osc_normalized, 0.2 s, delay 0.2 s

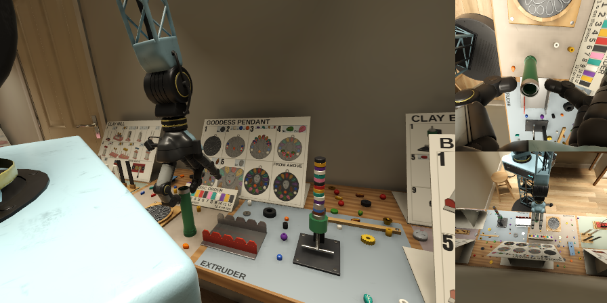R 368 317 892, 0 0 -100, 91 42 0, 46, tips 0 -36 158, 30 125 157, 0 33 160, -30 124 157. Camera 153 -163 1141, 59 77 -26, 78 -62 -8

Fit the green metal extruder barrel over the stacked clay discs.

[0.000, 0.004, -0.009, 0.000, 0.000, 0.000, 0.40, 0.000, 0.000, 0.000, 0.000, 0.000, 0.000, 0.000, 0.000, 0.000, 0.000, 0.000, 0.000]
